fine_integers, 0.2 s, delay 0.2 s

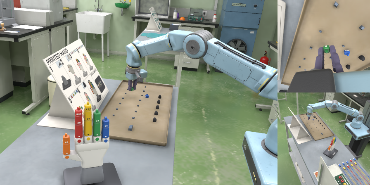R 697 -334 950, 9 -7 -99, -69 -72 -1, 15. Base. Camera 454 917 1430, 15 -92 -37, -98 -18 7
69691,-33363,95004,28812,-11538,1641,1525,0,0,0

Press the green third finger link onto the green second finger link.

69095,-23614,100032,26605,-15944,1172,42,-2,-4,-1
